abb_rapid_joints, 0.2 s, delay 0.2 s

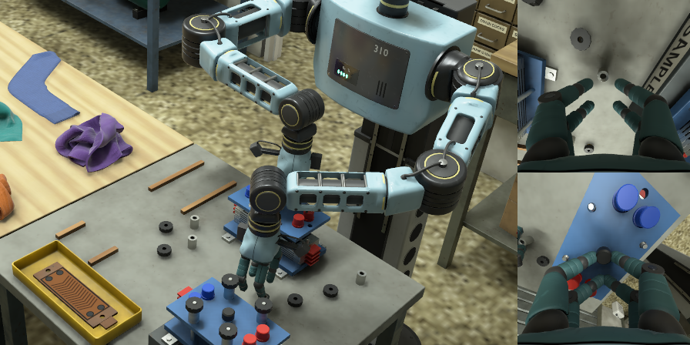R joints 87 12 -92 102 -93 88 56, 378 38 124, 0 0 -100, -83 -56 0, 14, tips 19 -15 130, 19 15 130, -19 5 127, -19 -4 128. L joints 75 24 -84 73 -103 86 69, 551 116 60, 0 0 -100, 94 35 0, 28, tips 19 22 131, 19 -22 131, -19 -22 131, -19 22 131. Torso joints 745. Base. Camera 1441 819 1125, -63 -52 -58, -68 73 9
T_ROB_R: MoveAbsJ [87.2,12.2,-92.2,101.7,-93.2,87.9,55.5], vmax, fine, tool0;
T_ROB_R: g_MoveTo 14.1;
T_ROB_R: Set_thumb [18.6,-14.9,129.5];
T_ROB_R: Set_index [18.6,15.4,130.4];
T_ROB_R: Set_middle [-18.6,4.5,127.4];
T_ROB_R: Set_ring [-18.6,-4.5,127.6];
T_ROB_L: MoveAbsJ [75.5,24.3,-84.1,72.9,-103.0,85.8,68.7], vmax, fine, tool0;
T_ROB_L: g_MoveTo 28.2;
T_ROB_L: Set_thumb [18.6,22.4,131.2];
T_ROB_L: Set_index [18.6,-22.0,130.9];
T_ROB_L: Set_middle [-18.6,-22.0,130.9];
T_ROB_L: Set_ring [-18.6,21.9,130.9];
Set_torso [745.4];
Set_base [0.0,0.0,0.0];

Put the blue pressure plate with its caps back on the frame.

T_ROB_R: MoveAbsJ [84.6,11.8,-95.3,101.0,-96.8,85.1,55.7], vmax, fine, tool0;
T_ROB_R: g_MoveTo 0.0;
T_ROB_R: Set_thumb [18.6,18.2,108.5];
T_ROB_R: Set_index [18.6,-32.4,88.4];
T_ROB_R: Set_middle [-18.6,-32.6,91.7];
T_ROB_R: Set_ring [-18.6,33.1,90.9];
T_ROB_L: MoveAbsJ [75.4,24.4,-84.2,73.1,-103.0,85.7,68.8], vmax, fine, tool0;
T_ROB_L: Set_thumb [18.6,22.3,131.2];
T_ROB_L: Set_index [18.6,-22.7,131.1];
T_ROB_L: Set_middle [-18.6,-22.3,130.9];
T_ROB_L: Set_ring [-18.6,22.2,131.0];
Set_base [0.1,0.0,0.0];
